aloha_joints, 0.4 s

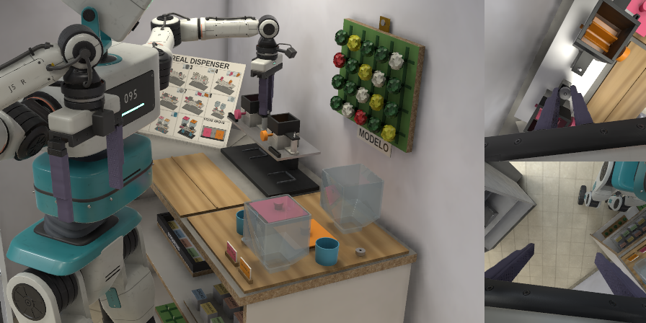R joints 153 73 -115 118 123 -113 47, 301 -345 381, 0 0 -100, 0 100 0, 128. L joints 81 119 -80 91 94 -92 150, 179 679 199, 0 0 -100, -4 -100 0, 22. Torso joints 395. Base. Camera 968 -1177 908, -39 83 -40, 90 43 2
[1.414, 2.069, -1.388, 1.582, 1.644, -1.612, 2.625, 0.18, 2.679, 1.282, -2.013, 2.055, 2.144, -1.980, 0.826, 1.00, 0.395, 0.000, 0.000, 0.000]

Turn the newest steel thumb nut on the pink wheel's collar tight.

[1.456, 2.066, -1.414, 1.582, 1.626, -1.622, 2.240, 0.00, 2.675, 1.287, -2.015, 2.063, 2.139, -1.975, 0.827, 1.00, 0.398, 0.000, 0.000, 0.000]
